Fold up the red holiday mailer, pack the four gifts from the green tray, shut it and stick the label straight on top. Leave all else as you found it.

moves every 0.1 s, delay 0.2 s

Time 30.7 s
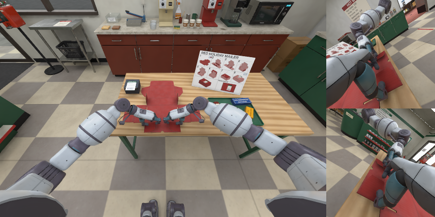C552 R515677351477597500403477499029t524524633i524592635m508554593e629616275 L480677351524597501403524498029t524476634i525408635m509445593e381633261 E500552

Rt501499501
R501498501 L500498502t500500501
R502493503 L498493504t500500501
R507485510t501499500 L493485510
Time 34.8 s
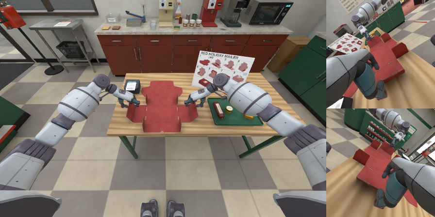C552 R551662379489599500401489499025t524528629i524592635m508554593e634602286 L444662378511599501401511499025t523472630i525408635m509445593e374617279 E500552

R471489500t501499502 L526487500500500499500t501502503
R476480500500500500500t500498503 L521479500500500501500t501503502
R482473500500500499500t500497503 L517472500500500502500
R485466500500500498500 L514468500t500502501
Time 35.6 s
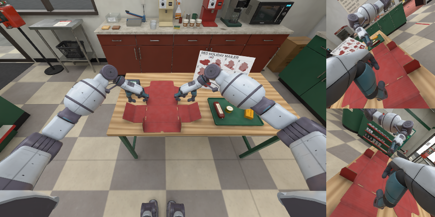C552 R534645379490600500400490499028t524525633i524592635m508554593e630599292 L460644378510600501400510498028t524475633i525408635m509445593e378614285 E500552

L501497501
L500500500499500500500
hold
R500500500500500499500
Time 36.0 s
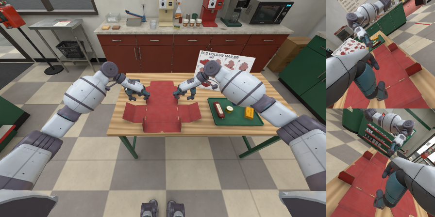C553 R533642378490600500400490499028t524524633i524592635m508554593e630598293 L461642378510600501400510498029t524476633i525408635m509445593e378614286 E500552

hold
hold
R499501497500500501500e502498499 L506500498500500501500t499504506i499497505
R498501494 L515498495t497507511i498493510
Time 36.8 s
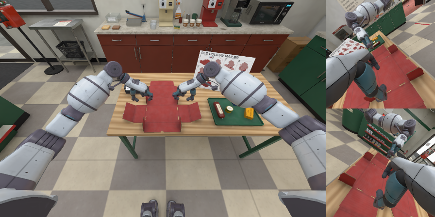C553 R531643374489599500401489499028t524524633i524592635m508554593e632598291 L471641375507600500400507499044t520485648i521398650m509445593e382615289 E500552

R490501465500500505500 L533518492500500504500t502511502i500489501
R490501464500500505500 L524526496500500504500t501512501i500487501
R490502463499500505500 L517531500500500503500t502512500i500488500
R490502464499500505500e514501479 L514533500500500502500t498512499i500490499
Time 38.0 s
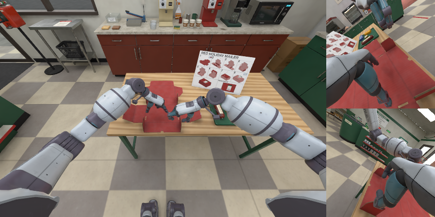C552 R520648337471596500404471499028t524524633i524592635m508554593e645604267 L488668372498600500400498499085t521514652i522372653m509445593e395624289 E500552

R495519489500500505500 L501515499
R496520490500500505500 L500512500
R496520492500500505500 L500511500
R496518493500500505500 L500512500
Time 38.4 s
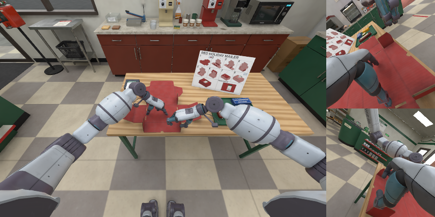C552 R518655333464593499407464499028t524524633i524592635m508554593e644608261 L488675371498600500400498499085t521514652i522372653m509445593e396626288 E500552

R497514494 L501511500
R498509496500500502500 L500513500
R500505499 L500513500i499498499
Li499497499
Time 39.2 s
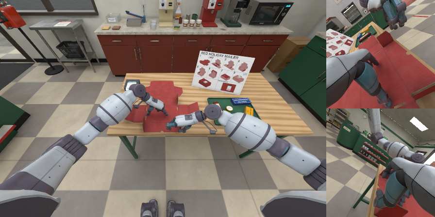C552 R517662330460591500409460499028t524524633i524592635m508554593e643612258 L489676372499600500400499500086t521515651i521372653m509445593e396627288 E500552

Lt501497501
R500499504 Li501496499
R500499505
hold
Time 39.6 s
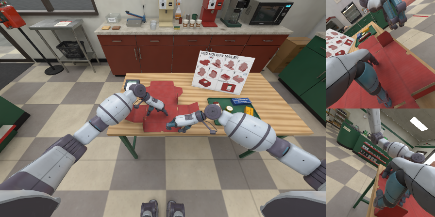C552 R517661330460592500408460499028t524524633i524592635m508554593e643612258 L488676372499600500400499500086t521515652i521371653m509445593e396627288 E500552

hold
Lt500496501
hold
R500503503
R500508504e499501502 Li500496498
R501513508e496503503
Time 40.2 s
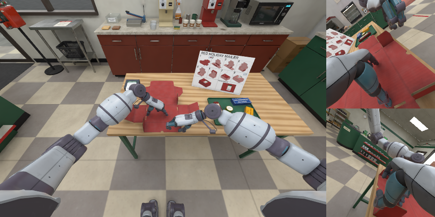C552 R516661331460592500408460499028t524524633i524592635m508554593e643612259 L488676372499600501400499500086t522515651i522371653m509445593e396627288 E500552

R501515516e492506506
R500509522e490507510 Lt501495501
R500496524e492502513
R500483524e496497515
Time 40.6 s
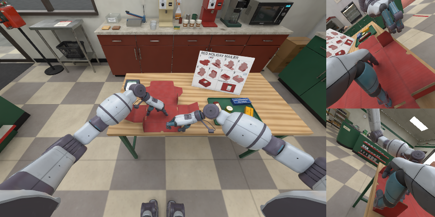C552 R516666336459591500409459499028t525524633i524592635m508554593e640614261 L488676372499600501400499500086t522515651i522372653m509445593e396627288 E500552

R500478526500500501500t497499500e495496516 Li500495498
R499482528500500502500t496499500e492499517 Lt501495501
R498484531500500503500t495500500e489501517 Lt500494501
R497488533500499504500t494500500e486504518 Li502496499
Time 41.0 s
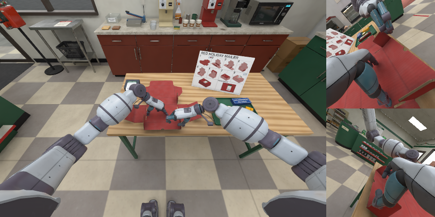C552 R516659345458591500409458500029t527524633i524592635m508554593e638613267 L488676373499600501400499499086t522514651i520370652m509445593e396627288 E500552

R497493534500499505500 Li503497499
R497498534500499504500t494500500 Li503498500
R498503534500500504500 Lt501496501
R498506532t496499500 Li504501501
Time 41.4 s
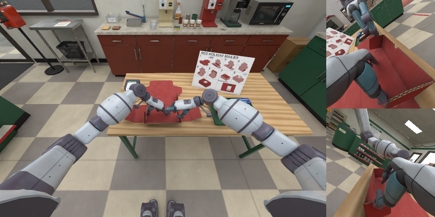C552 R515655357454589499411454500028t524525633i524592635m508554593e632615274 L488677373498600501400498499086t521512651i520367651m509445593e396627288 E500552

R499508526 Li504502501
R500505519
R500498513t500498500 Li504503502
R501490514501500499500
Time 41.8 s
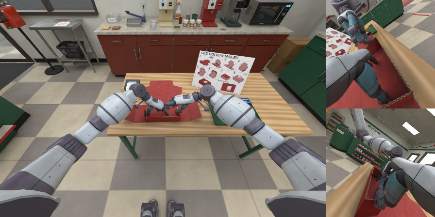C552 R514656366452588499412452500028t521525633i524592635m508554593e626617279 L488676373498600501400498499086t522513652i521367651m509445593e396627288 E500552

R502482523502500497500t501498501e497487519 Li504504502
R502480535504500496500t501499501e492485527 Li504504502
R501485547505500496500t502500500e484487532 Li504504502
R500495553505500497500t502501500e476492533 Li504505502
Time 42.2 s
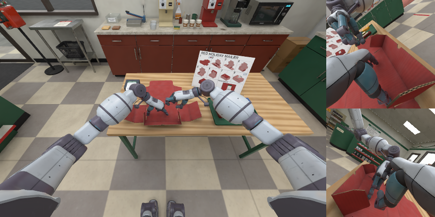C552 R515650375455589502411455499029t522523633i524592635m508554593e624613286 L488676373498600501400498499085t522512652i521368652m509445593e396627288 E500552

R501501557506500498500e471493533
R502504557506500498500e468492533 Li504505502
R502507557505501498500e466491532 Li503506503
R501507555505501499500e464490532 Lt499496501
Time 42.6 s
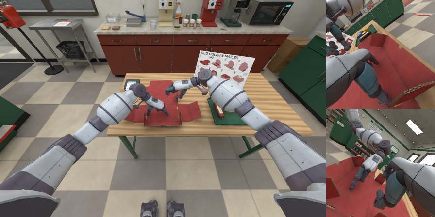C552 R515649397457590508410458495028t524524633i524592635m508554593e613610299 L488676373498600501400498498085t522513652i522368652m509445593e396627288 E500552

R501508552505501499500e464488531 Li503507503
R501506544505500499500e468487527
R501505532 Lt499495501
R501504519502501499500
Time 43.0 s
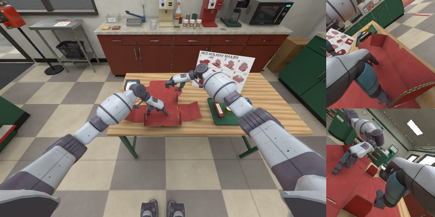C552 R516652417458590513409459493028t524524633i524592635m508554593e598605312 L489676373499600501400499498086t522514651i522370653m509445593e396627288 E500552

R501503509 Li502506502
R501501504501501499500 Lt498495501
hold
hold
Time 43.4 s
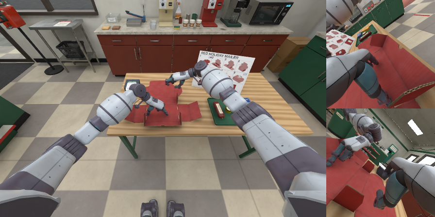C552 R516652422459590515409459492028t524524633i524592635m508554593e594604315 L489676373499600501400499498086t522513651i522370652m509445593e396627288 E500552

Li503507503
hold
R499502501 Li503508503
R499503500
hold
R500503501
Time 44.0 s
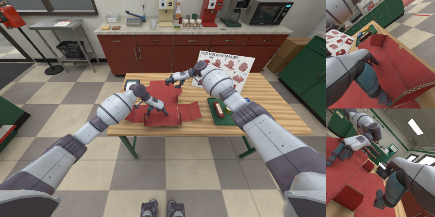C552 R516652422459590516409460493028t524524633i524592635m508554593e595604315 L489676373499600501400499498086t522513651i522370653m509445593e396627288 E500552

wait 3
Li503508503
hold
hold
R500506501
R500512501500499500500
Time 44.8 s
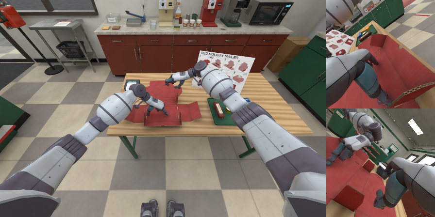C552 R516653422459590516409460493028t524524633i524592635m508554593e594604314 L489676373499600501400499498085t522514651i522370653m509445593e396627288 E500552

R500523502 Li502508503
R500531502500498500500
R499533498
R499527491
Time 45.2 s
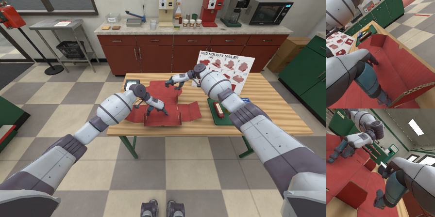C552 R516660422459590515409460491028t524524633i524592635m508554593e590606315 L489676373499600501400499498085t521514651i522370653m509445593e396627288 E500552

R501512485
R502494481e525507485
R501482479500499500500e530503484 Li503508503
R500481476
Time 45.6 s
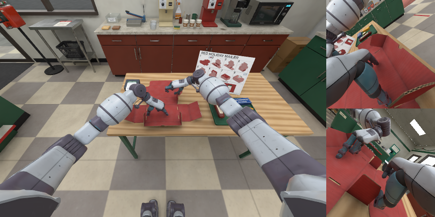C552 R516665417459590515409460490028t522525633i524592635m508554593e594610311 L489676372499600501400499499085t522514651i522370653m509445593e396627288 E500552

R499483474499500502500t503500500
R498485473499500503500
R498491470499500504500t506499500 Li499509503
R498496469499500505500t507499500
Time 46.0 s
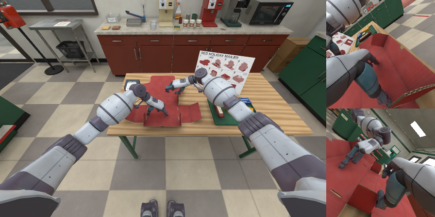C552 R515657407458589515409459489028t520525633i524592635m508554593e604611304 L489676372499600500400499499085t521513651i525370653m509445593e396627288 E500552

R498502468499500505500t508498500e520512475 Li498509502
R498508468498500505500t509498501e519513474 Li497509502
R499512472498500505500t509497501e515513477
R499515478t509496502
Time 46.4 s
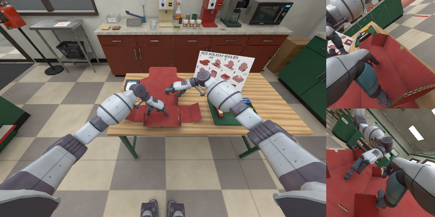C552 R515653395455588515411456488026t521527632i524592635m508554593e613614296 L489677373499600500400499500085t520513651i523370653m509445593e397627289 E500552

R500515488t508493502 Lt501495501
Lt502495501i499510503
Rt502491503 Lt503495501
Rt499490503
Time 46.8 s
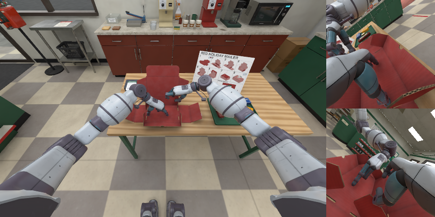C552 R515654388454587515411455489024t530529632i524592635m508554593e617616291 L489676372499600501400499500085t519513651i522370652m509445593e396627289 E500552

Rt497490503 Lt503496501
Rt496490502 Lt503496501i499511503
Rt495490502
Rt495490502 L499511501t504496501
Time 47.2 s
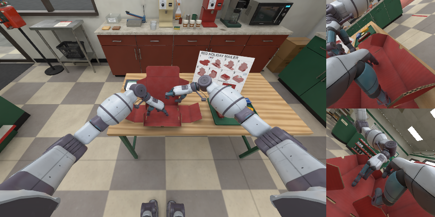C552 R515654388454588514411455489027t529526633i524592635m508554593e617615291 L489676372498600501400498501085t520513651i521369652m509445593e397627289 E500552

Rt495491502 L499507500i499511503
L500499499499498500500i500511503
Rt497492501 L501486497i500511503
L502471494500497499500i501508502
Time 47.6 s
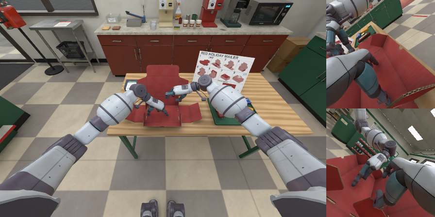C552 R515653388454588515411456489029t524524633i524592635m508554593e617615291 L489676371499600500400499500080t522510652i520374654m509445593e396627288 E500552

Rt500492501 L502458492500497499500t499503500i501497499
Rt501493501 L500455489500496498500t498505500i501491498
Rt502494501 L496454488500495497500i501490498
Rt503494500 L489457487500494496500
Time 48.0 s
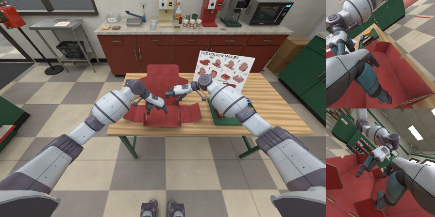C552 R515653388455588515411456489030t521523633i524592635m508554593e618615291 L490661367500600501400500496080t523512652i521377654m509445593e391624287 E500552

L475466485502494494500i500498499
Rt504494500 L464478484505493492500
Rt504494500 L459490486507493491500
Rt504494500 L463497489506494491500
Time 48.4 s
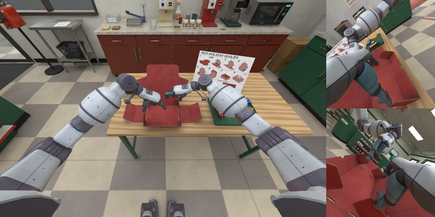C552 R515653388455588515411456489030t524523633i524592635m508554593e617615291 L481646361508600506401508487083t522514652i522374654m509445593e379622278 E500552

Rt503493500 L473501494504496494500
Rt503493500 L484503497502498496500
Rt502492500 L494503500
Rt502492500
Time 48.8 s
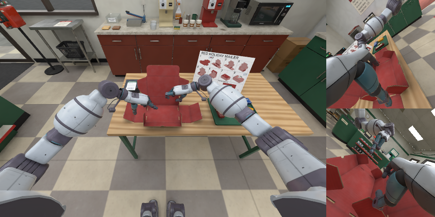C552 R515653388454588515411456489031t527522632i524592635m508554593e618615291 L471644358516598514403519482083t522514652i522375654m509445593e369621264 E500552

Rt501492500
Rt501492500
hold
R499514502 L500502503
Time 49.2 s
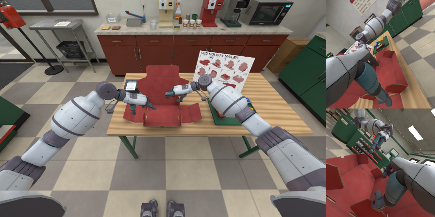C552 R515653388455588515411456489034t529518633i524592635m508554593e617615291 L470644357517598514403519482083t522514652i522375654m509445593e368621264 E500552

hold
L500503504
L500505505
hold
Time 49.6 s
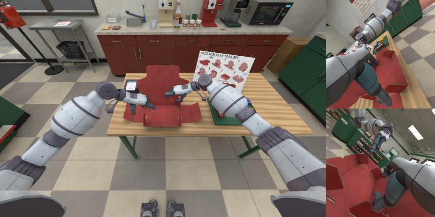C552 R515653388455588515411456490037t529516633i524592635m508554593e618614291 L470644358517598514403519482083t522514652i522375654m509445593e368621264 E500552

Rt500497500
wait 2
Rt500497500
Lt511494502i501493498m500500503
Lt546467501i504479491m499496526
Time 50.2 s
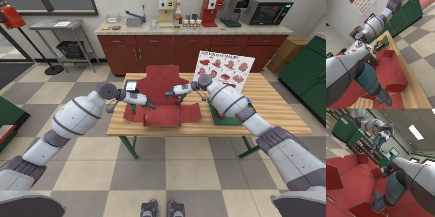C552 R515653388455588515410457490038t529515633i524592635m508554593e618614291 L470645358517598514403519482083t522514652i522375654m509445593e368621264 E500552

Rt500497500 Lt571430484i510461479m497452559
Lt563399459i511454468m497387545
Rt500496500 Lt515392442i511468476m498376510
Rt500497500 Lt480420453i507485486m502414479
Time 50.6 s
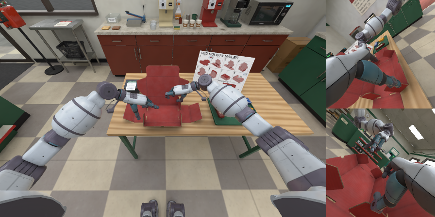C552 R515653388456588515410457490038t529515634i524592635m508554593e618614291 L470645358517598514403519482060t593452639i530341638m505402653e368621264 E500552

Rt500497500 Li504496496
Rt500498499 Lt484486493i502497496m501488488
Rt500497500 Lt492496499i501497496
Rt500498499 L497505501501500499500t500499499
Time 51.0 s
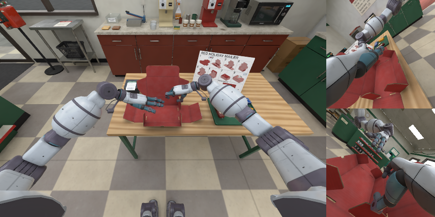C552 R515653388456588515410457490039t529514634i524592635m508554593e618614291 L470645358517598514403519482033t576374593i537325623m506316631e368621264 E500552

L492509498504499497500t500500499m500498498
L483518493507499494500t499499499
Rt499497500 L474526489511498491500
L468532487514498489500t494497500
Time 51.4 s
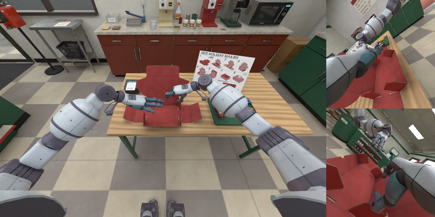C552 R515653388456588515410457490038t530515634i524592635m508554593e618614291 L467647357520596519404524483037t576374592i538323620m506310626e365621257 E500552

L466534486515498488500t499499500
L467534487516498488500t501500500
Rt500498499 L467534488516497488500t501500500
Rt500497500 L471534495514497489500t502501500
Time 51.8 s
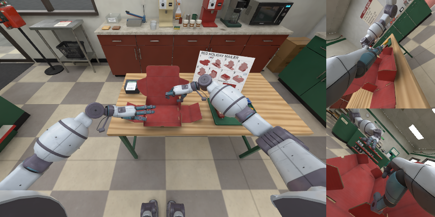C552 R515653388456588515410457490039t529514634i524592635m508554593e618614291 L455659351535586538410542487035t573372592i538323620m506310626e361623232 E500552

Rt500498499 L477533505510498492500
Rt500497500 L487528514506499496500t499500500
Rt500498499 L495521519t498499500
Rt500497500 L500514521501499500500
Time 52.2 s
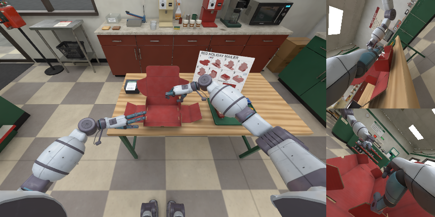C552 R515653388455588515411457490039t529514634i524592635m508554593e618614291 L446670352543574551416554493036t575373592i538323620m506310626e370633219 E500552

Rt499498499 L501509522
Rt499497500 L503507523500500500500
Rt499498499 L503505524499501499500t501500500
Rt500497500 L504507524496501498500e506502526
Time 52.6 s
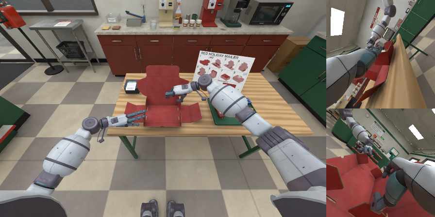C552 R515653388456588515410457490039t529514634i524592635m508554593e618614291 L446674359543573553416554493035t574372592i538323620m506310626e374636226 E500552

Rt500498499 L504509524493501498500t498500500
Rt500497500 L504510523492501498500t496499500
Rt500498499 L504513520491500498500t495498500
Rt499497500 L503514517490500499500t491496500
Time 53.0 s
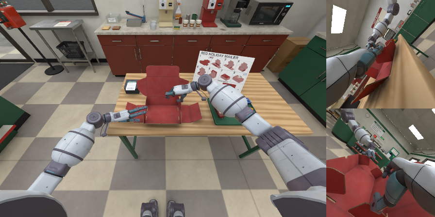C552 R515654389455588515411457490039t530514634i524592635m508554593e618614291 L447677368547575546418557491037t576374591i538322618m506310626e377637237 E500552

Rt500498499 L502515516489500500500t497499500i499502502
Rt499497500 L502515514491500501500
Rt500498499 L503514513494500501500t502501500i499503503
Rt499497500 L503512510496500501500i500503504
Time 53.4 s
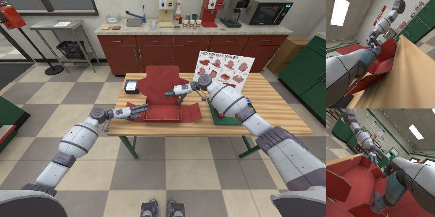C552 R515654389456588515410457490039t530514634i524592635m508554593e618614291 L448682373549580536419557484035t571371592i537321617m506310626e379637246 E500552

Rt500498499 L502512507496500501500t501500500i500504504
Rt499497500 L501510503495499501500i501504505
Rt500499499 L501509500494499501500
Rt500497500 L501508499494500502500i502504505m498502502
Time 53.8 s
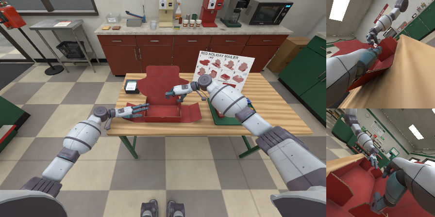C552 R515654389456588515410457490039t529514634i524592635m508554593e617614292 L449685375549581532420556481036t573372592i536322618m508309624e381637250 E500552

Rt500498499 Lm497503503
Rt500497500 Li503505506m496504504
Rt500498499 L500507502499499502500i504506507m496503504
Rt500497500 L500506502
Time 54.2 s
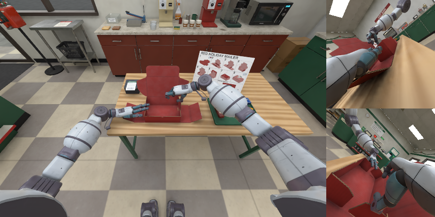C552 R515654389455588515410457490039t529514634i524592635m508554593e617614292 L449685374550582528420556478037t573372592i536321617m509309623e381637250 E500552

Rt500498499 Li504507508m495503505
Rt500497500 Lm495505506
R499511502t500498499 Li505506507m494505507
R499506500t500497500 Li505506507m494504505
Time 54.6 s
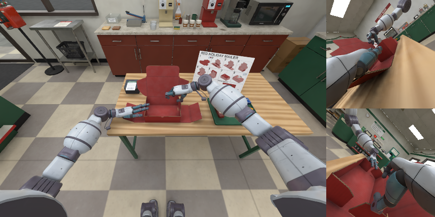C552 R515654389456588515410457490039t529514634i524592635m508554593e617614292 L449685375550582529420556478037t573372592i536322619m509307622e381637250 E500552

R498497498t501499499 Lm493505505
R498485496t501498500 Li505506507m493505506
R498479495t502499499 Li506506506
R499481495t501498500 Li504506506m499503503
